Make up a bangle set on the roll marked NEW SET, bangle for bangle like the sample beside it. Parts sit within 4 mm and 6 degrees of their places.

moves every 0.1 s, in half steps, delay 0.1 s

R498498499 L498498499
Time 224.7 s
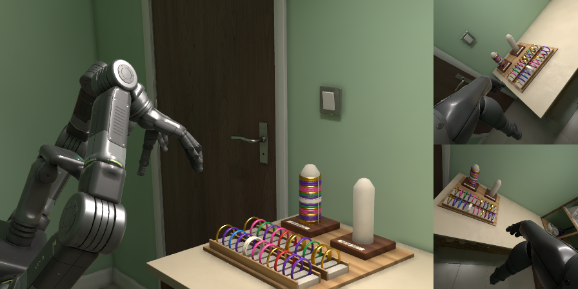C513 R472584565500600500595500530096t515488623i521606624m504606625r487607622l472604602e442592503 L447592647500600500405500470096t515512623i521394624m504394625r487393622l472396602e391596688

R496492500 L496492500
R492480498501500498500e496484500 L492480498501500498500e497484498
R488464497e492470498 L489464495e492470498
R486450496e492456498 L487448494e491456495
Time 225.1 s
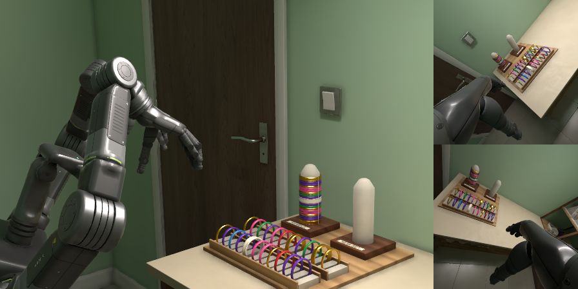C513 R471581565500600500595499530096t515488623i521606624m504606625r487607622l472604602e441591503 L447590647500600500405500470096t515512623i521394624m504394625r487393622l472396602e390595687

R490444496501500498500e495452504 L490444496501500498500e497456493
R497440498e495450509 L497440501e501454491
R500444500e493450507 L500446500e501456491
R499452502e493454503 L500452500e497458493
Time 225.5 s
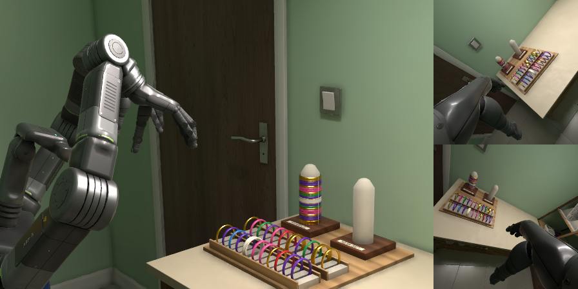C513 R469569564501600501595498530096t515488623i521606624m504606625r487607622l472604602e439581504 L445578646502600501405502470096t515512623i521394624m504394625r487393622l472396602e389585686

R500456500e491454499 L500456500e496460495
R498456499e491456499 L497456501e496462495
R500458500e491456499 L499458502e496462495
R500458500e493458500 L500458500e497462493
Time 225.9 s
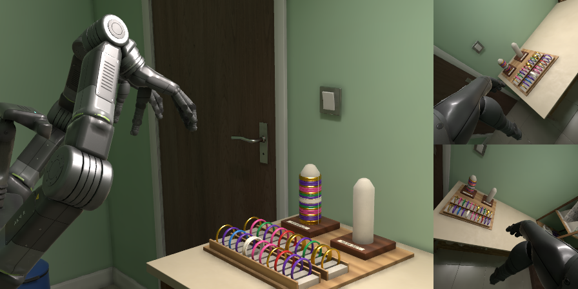C513 R470560564501600501595498530096t515488623i521606624m504606625r487607622l472604602e437571504 L445569646501600501405501470096t515512623i521394624m504394625r487393622l472396602e388576684

R500458500e492458502 L500458500e499464495
R500458500e492458502 L500458500e500464493
R500458500e491458504 L500458500e498464492
R502462501e492460505 L500460500e498466492
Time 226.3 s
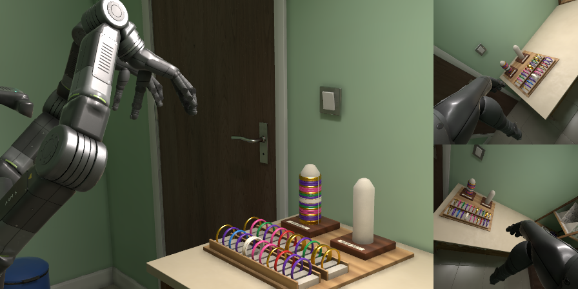C513 R470552564501600501595499530096t515488623i521606624m504606625r487607622l472604602e435562504 L446560646501600501405501470096t515512623i521394624m504394625r487393622l472396602e387568683

R502466501e493464503 L500466500499500502500e499468495
R502466501499500502500e496464502 L502468501e499470495
R502466501e496462502 L503466502e498468496
R502472501e498466499 L503470502e497470501
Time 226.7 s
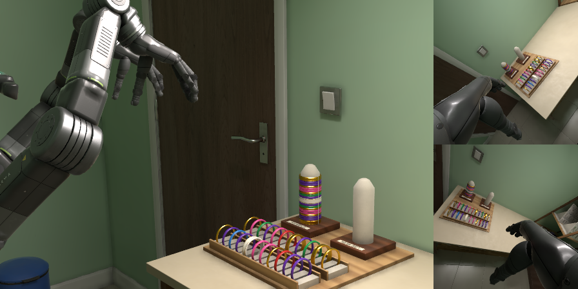C513 R471545564500600501595500530096t515488623i521606624m504606625r487607622l472604602e434554504 L446553646500600500405500470096t515512623i521394624m504394625r487393622l472396602e387561681

R502484501e501480498 L502484501e499482502
R502494501500500500500e503494502 L503496499500500500500
R502500501
hold
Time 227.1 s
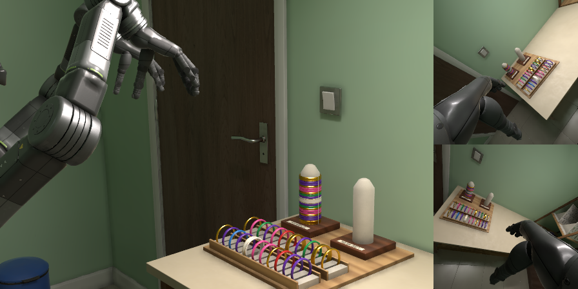C513 R472543565500600500595500530096t515488623i521606624m504606625r487607622l472604602e434550504 L447551647500600500405500470096t515512623i521394624m504394625r487393622l472396602e387557681

hold
hold
hold
B504499506
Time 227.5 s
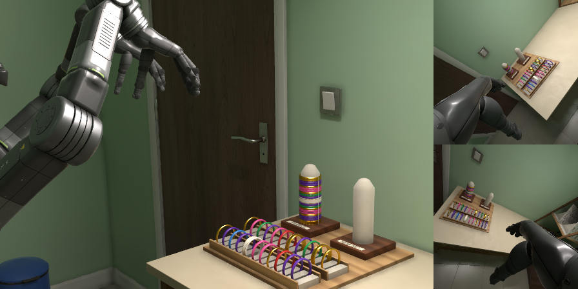C513 R472543565500600500595500530096t515488623i521606624m504606625r487607622l472604602e434550504 L447551647500600500405500470096t515512623i521394624m504394625r487393622l472396602e387557681

B511496517
B522492532
B531489546
B540487558
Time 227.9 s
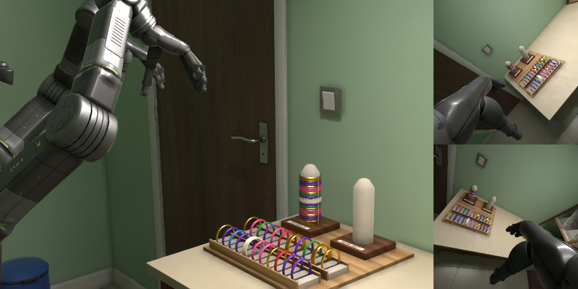C513 R477542572501600500593499536096t515488623i521606624m504606625r487607622l472604602e442550508 L448551653501600500407501464096t515512623i521394624m504394625r487393622l472396602e386557683

B546485566
B551484573
B553484577
B552485577
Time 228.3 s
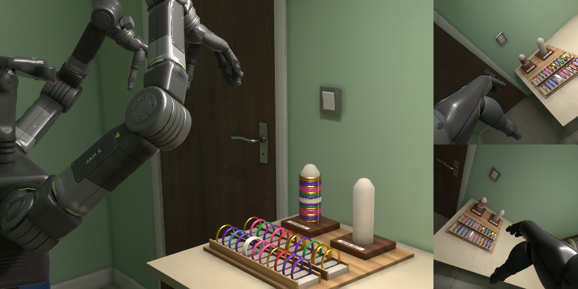C513 R497543599500600500584500554096t515488623i521606624m504606625r487607622l472604602e471550527 L452551672500600500416500446096t515512623i521394624m504394625r487393622l472396602e385557689

B549485572
L490496500 B546486567
B539487557
B532490546
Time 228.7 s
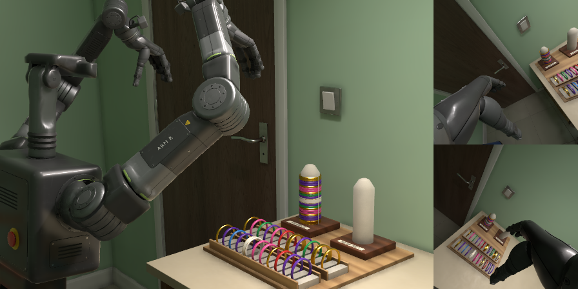C513 R510543631500600500572500570096t515488623i521606624m504606625r487607622l472604602e500550556 L451551693500600500428500430096t515512623i521394624m504394625r487393622l472396602e381557696

B523492533
B512496518
hold
hold
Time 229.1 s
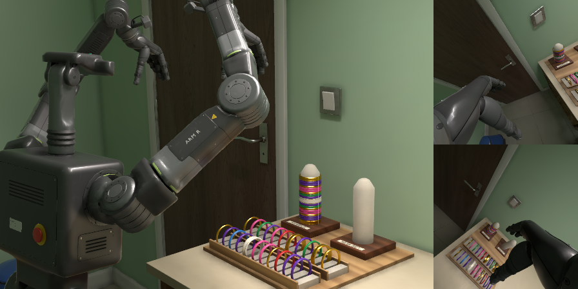C513 R513543644500600500565500576096t515488623i521606624m504606625r487607622l472604602e512550572 L450551701500600500434500425096t515512623i521394624m504394625r487393622l472396602e379557699

hold
hold
hold
hold
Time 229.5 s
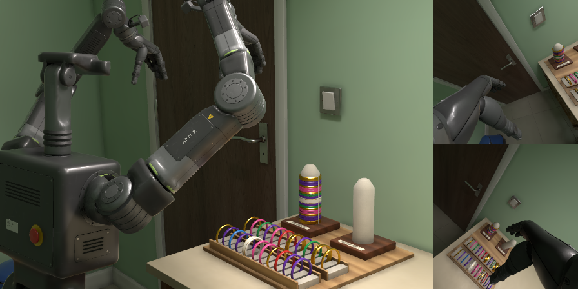C513 R512542643500600500566500576096t515488623i521606624m504606625r487607622l472604602e511550572 L449551701500600500434500425096t515512623i521394624m504394625r487393622l472396602e379557699

hold
hold
R496498497 L496498497 E498502
E482514
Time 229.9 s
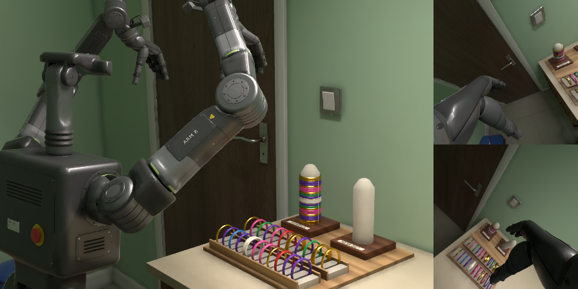C513 R512543643500600500566500576096t515488623i521606624m504606625r487607622l472604602e512550572 L449551701500600500434500425096t515512623i521394624m504394625r487393622l472396602e379557699

R500500500 E453536
E418563
E391584
E381592
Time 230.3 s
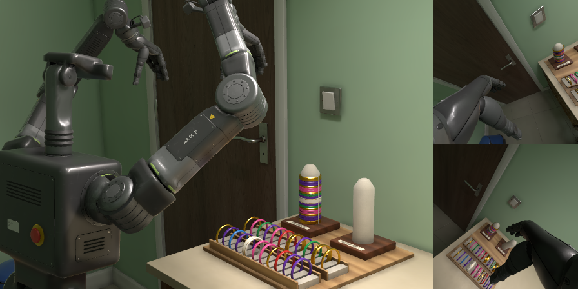C513 R513543644500600500566500576096t515488623i521606624m504606625r487607622l472604602e512550572 L449551701500600500434500425096t515512623i521394624m504394625r487393622l472396602e379558699

R497496497 E390585
E417563
hold
hold
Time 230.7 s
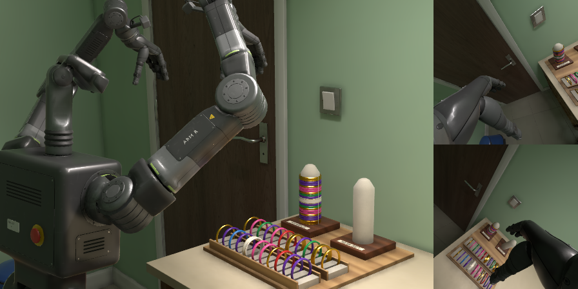C513 R513543644500600500566500576096t515488623i521606624m504606625r487607622l472604602e512550572 L449551701500600500434500425096t515512623i521394624m504394625r487393622l472396602e379557699

hold
hold
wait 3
Rm500499500
Ri498500500m500488501r500494501l500499500
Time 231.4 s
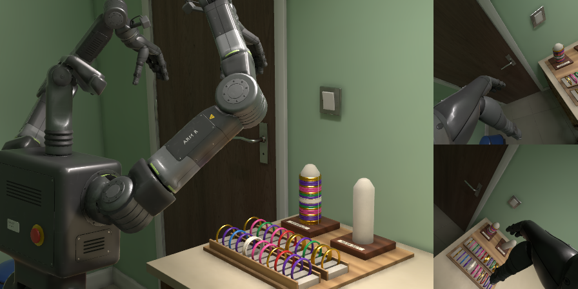C513 R513543644500600500566500576096t515488623i521606624m504606625r487607622l472604602e512550572 L449551701500600500434500425096t515512623i521394624m504394625r487393622l472396602e379557699

Ri496500500m500457488r500467498l502482507
Ri495500500m502442464r502439474l505451500
Rm502458455r502446453l507438474
Ri498500500m502482466r504471452l505458454
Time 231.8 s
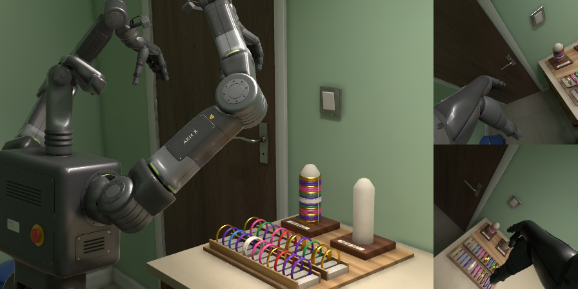C513 R513543644500600500566500575076t515488623i517605624m505552601r487554607l474567608e512550572 L449551701500600500434500425096t515512623i521394624m504394625r487393622l472396602e379557699

Rr502493474l503487462
Rm500498493r500499492l501500483
Rr500501495l501500494
R502508496498500499500t500505501i500495501l500500496 L500506500500504500500
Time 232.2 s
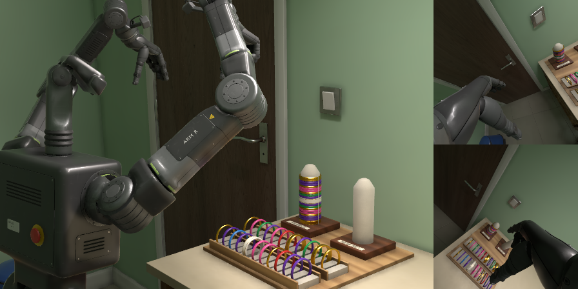C513 R513543644500600500566500575072t515488623i515605624m506544576r490539570l479539563e512550572 L449551701500600500434500425096t515512623i521394624m504394625r487393622l472396602e379557699

R512526492497502497500t500510502i500490502e511508481 L506524507500512500500e484512511
R525548487493504495500t500508501r500500499l500500499e515510461 L513546515500520500500e470520518
R534566482492504492500t500506500i500494500e516510444 L518564523500528500500e464528522
R540582478491504492500t500504500i500496500e518516443 L522574525500534500500e473544527
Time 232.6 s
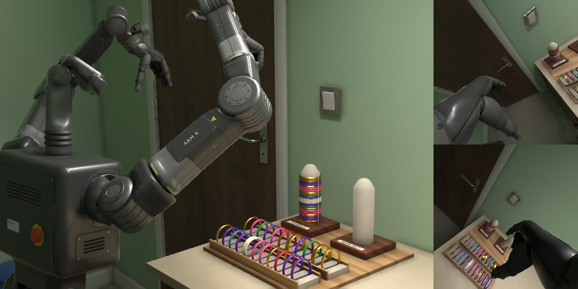C513 R516550642503600497567501574058t515497625i515596626m506543575r490540566l478539560e513551568 L451558703500600500427500432096t515512623i521394624m504394625r487393622l472396602e376560701

R545594476489506491500t499500500i499500500e524532449 L523582527500536500500e481558533
R547596477489506491500t500510501i500490501m500500498r500500499l500500499 L526582526498536499500e487562529
R547598477487506490500t500501500i500499500m500500499r500500499l501500500 L525586528498538499500
R548598475488506488500t500507500i500494500 L525584528500538500500
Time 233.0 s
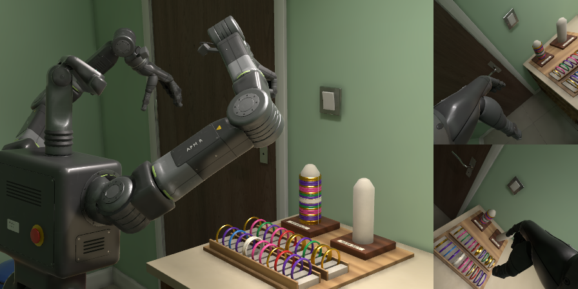C513 R526569638509599489570501572048t515503625i515589626m506543574r490540566l479539559e518557558 L457575709500600500412499452096t515512623i521394624m504394625r487393622l472396602e372570706

R546596474490506489500t501520499i501481499m500500498r500500497l500500498 L523582527501538498500
R548598475490506489500t500498499i500503499m500500501r500500501l500500501 L522580525501536498500
R547596477488506488500r500500501l500500501 L518570523500532500500
R547596477487506490500 L515558520500526500500
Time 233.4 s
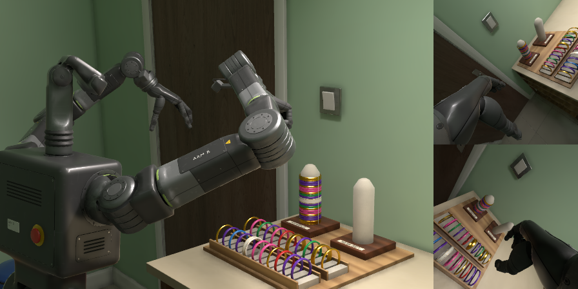C513 R537589633516597481573501569038t515510625i515584626m506543573r490540565l479539559e523567552 L462592715500600500403500477096t515512623i521394624m504394625r487393622l472396602e371582710

R547596477487506490500t500495500e512536477 L511542514498520499500
R547596477490506489500i500501500 L508526508499512497500
R546598474490506489500 L501510503
R545598476488506488500
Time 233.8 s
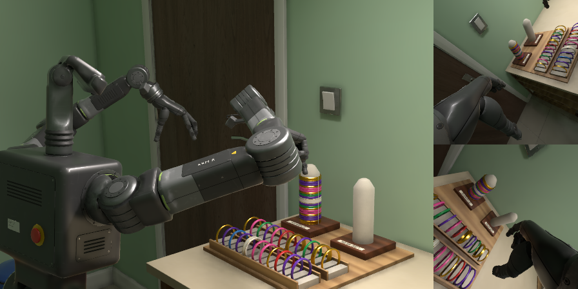C513 R547610628522593472576502565052t515501624i515592625m506543574r490540566l479539560e526575548 L464600718500600500401500490096t515512623i521394624m504394625r487393622l472396602e372589712

R545600476488506488500 L498498499
R544598480490506489500
R539602480489506491500
R533596484490506489500
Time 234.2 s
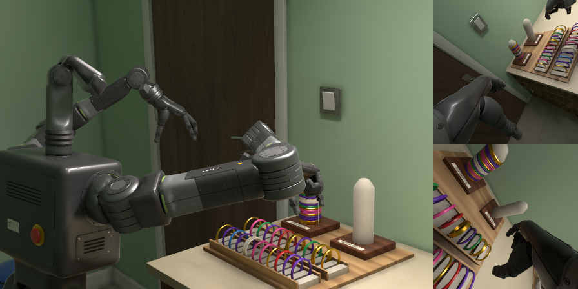C513 R557630623528589463579501562051t515501624i515592625m506543574r490540566l479539560e528583546 L464600718500600500401500489096t515512623i521394624m504394625r487393622l472396602e372589712

R524586489491506490500
R514572493492504492500
R506552496495502496500
R501532498
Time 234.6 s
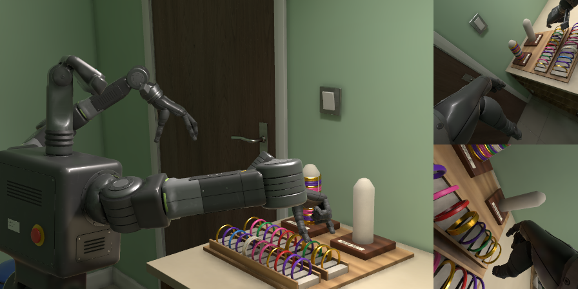C513 R562647621531584456581501559051t515501624i515592625m506543574r490540566l479539560e530590549 L464600718500600500401500489096t515512623i521394624m504394625r487393622l472396602e372589712

hold
hold
hold
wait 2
R496494498 L496496498
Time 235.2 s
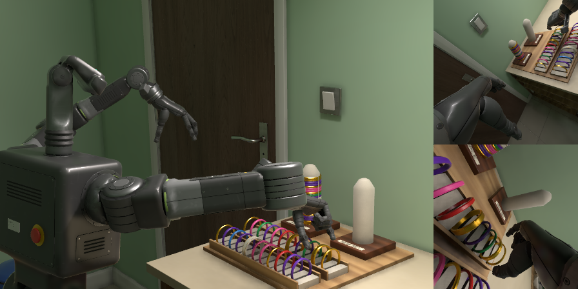C513 R562650621531584456581500559051t515501624i515592625m506543574r490540566l479539560e530591550 L464600718500600500401500489096t515512623i521394624m504394625r487393622l472396602e372589712

hold
hold
hold
R499520502499500497500
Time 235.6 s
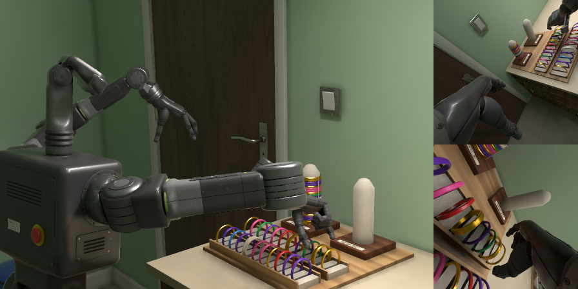C513 R562650621531584456581500559051t515501624i515592625m506543574r490540566l479539560e530591550 L464600717500600500401500489096t515512623i521394624m504394625r487393622l472396602e372589712

R498542504t500502500i500496500
R498550504t500508500i500490500
R499538502t500511500i500488500
R498522499t500510500i500494500
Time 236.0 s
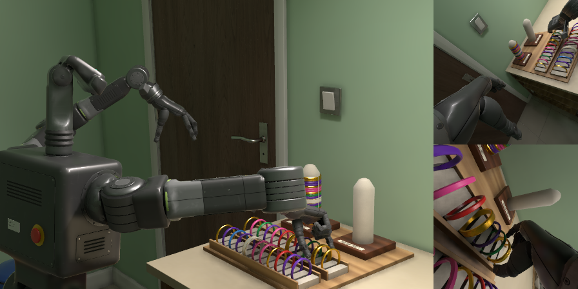C513 R562658621532584456581500559043t515506625i515585625m506543574r490540566l479539560e531594552 L464600718500600500401500489096t515512623i521394624m504394625r487393622l472396602e372589712

R497510497t500501500
R497508497t503505500i501493500m500500498r500500499l500500498
Rt503510500i501487500m500500497r500500497 L498498499
Rt502511500i501486500m500500497l501500497
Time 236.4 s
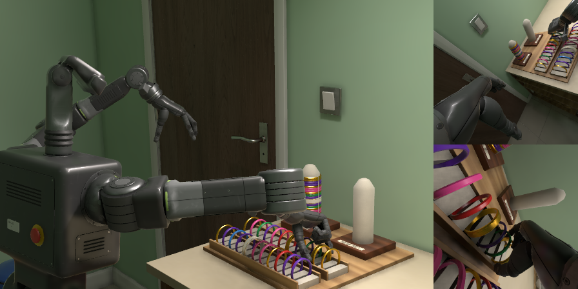C513 R562660621532584456581500559042t515507624i515585625m506543573r490540565l479539559e531595552 L464600718500600500401500489096t515512623i521394624m504394625r487393622l472396602e372589712

Rt501512500m501500497r500500497
Rm501500497r500500497l501501497
R498488499i501486499m500500497r500500497
R498468499m500500497r500500497l500500498 L498498499
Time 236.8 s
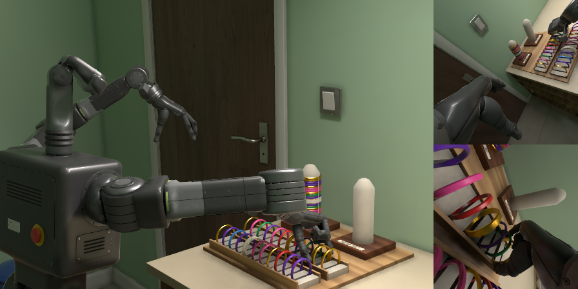C513 R562660621532584456581500559042t515508625i515585625m507543569r490540561l479540555e531595552 L464600718500600500401500489096t515512623i521394624m504394625r487393622l472396602e372589712

R499444497507502503500m500500497r500500497l500500498
R500424496518504508500
R502414494527508514500t499512499m500500497r500501498l500501498
R506414496532508516500
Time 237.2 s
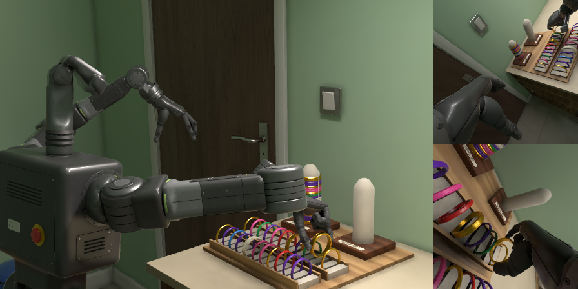C513 R562649621528588462582498557042t516507625i514584625m507543566r490540558l479540553e530592548 L464600718500600500401500489096t515512623i521394624m504394625r487393622l472396602e372589712

R513416501536510518500
R518420508537510516500m500501498r499501499l500501499
R524422515537510516500
R531428520537508516500
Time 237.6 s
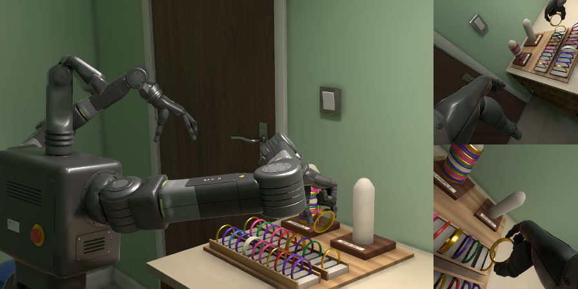C513 R565633623515597484586495551042t515507624i514584625m507544563r490541557l478541552e528590539 L464600717500600500401500489096t515512623i521394624m504394625r487393622l472396602e372589712

R535432524536508518500i502487499m500501500r500501499
R539436526537508516500e497488503
R541442531537508516500
R545448533537510516500
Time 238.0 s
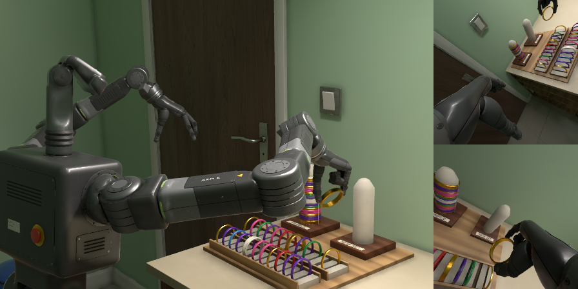C513 R572620629502600508590494544043t514506624i516584625m506545563r490542556l478542551e528588538 L464600718500600500401500489096t515512623i521394624m504394625r487393622l472396602e372589712

R548458536535510515500
R550464539535510515500
R553472543537508516500
R555482544537510516500t502512500i500488499r500501500
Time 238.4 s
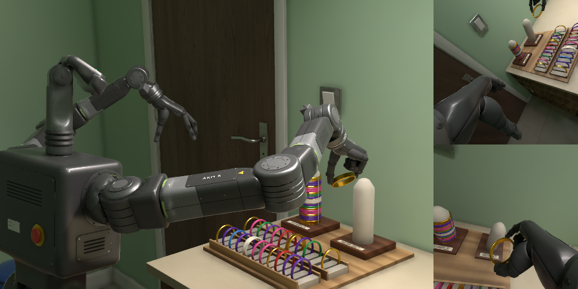C513 R582612638492594533593496537043t514506624i516584625m506545563r490542556l478542551e529588543 L464600717500600500401500489096t515512623i521394624m504394625r487393622l472396602e372589712

R555494544537510516500
R554504545535510515500
R550512539531508514500
R538512532526506509500
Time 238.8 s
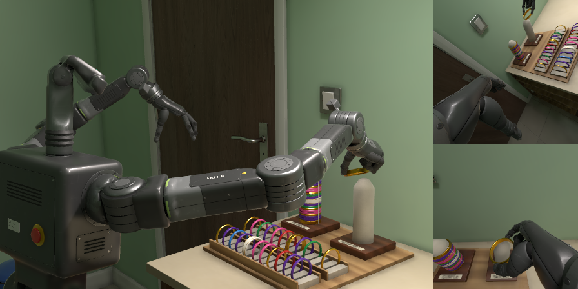C513 R593611648484582555595499530043t515506624i515583625m506545563r490543556l478542551e530590551 L464600717500600500401500489096t515512623i521394624m504394625r487393622l472396602e372589712

R524510521519506506500
R509502510
hold
R496496498
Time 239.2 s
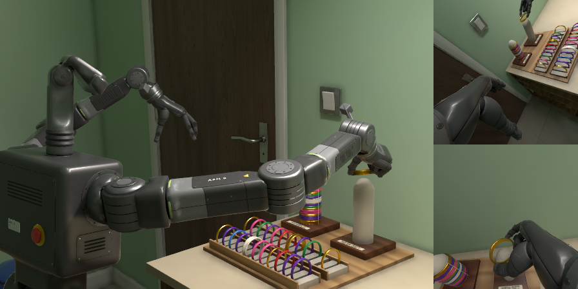C513 R598613652482574564596500527043t515506624i515583625m506545563r490543556l478542551e531594557 L464600717500600500401500489096t515512623i521394624m504394625r487393622l472396602e372589712

hold
R496498498500500500500
hold
R497506501t500513500
R497520501503498499500
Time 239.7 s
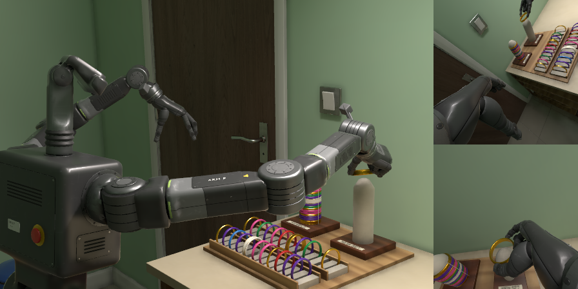C513 R598613652482574564596500527043t515506624i515583625m506545563r490543556l478542551e531594557 L464600717500600500401500489096t515512623i521394624m504394625r487393622l472396602e372589712

R498532499504498500500
R499534497506500501500
R500530496512500503500
R499522493522500505500
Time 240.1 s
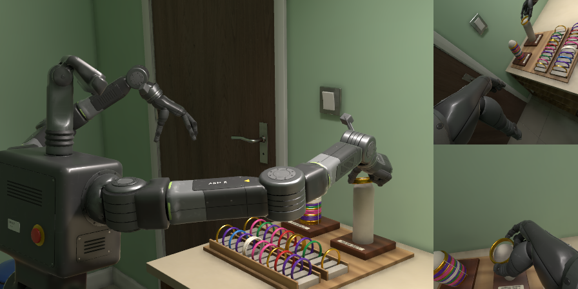C513 R598620652481572567596499528043t515506624i515583625m506545563r490543556l478542551e531597555 L464600717500600500401500489096t515512623i521394624m504394625r487393622l472396602e372589712

R498520490530500506500
R498522490534500508500
R499530493527500507500
R499540497
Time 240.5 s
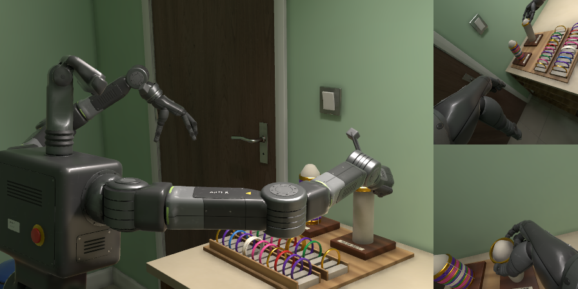C513 R598624651478557579596499528043t515507624i515584625m506545563r490543556l478542551e531604550 L464600717500600500401500489096t515512623i521394624m504394625r487393622l472396602e372589712

R498552499
R496564500e499522506
R496576500496500498500
R496586500490500498500
